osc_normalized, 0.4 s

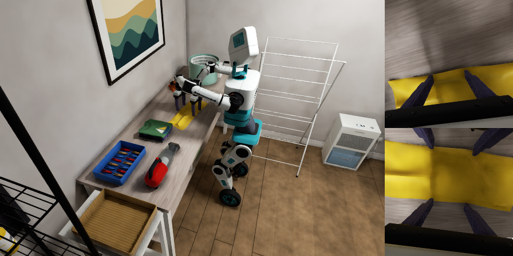R 374 37 33, -1 0 -100, -15 -99 0, 90. L 521 24 44, -2 1 -100, -15 -99 -1, 91. Base. Camera -154 1512 1111, 28 -73 -62, -93 -36 0

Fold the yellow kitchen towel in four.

[0.002, 0.030, -0.024, -0.004, 0.004, -0.011, -0.41, -0.007, -0.028, -0.029, 0.000, 0.000, 0.000, -0.42, 0.000, 0.000, 0.000]
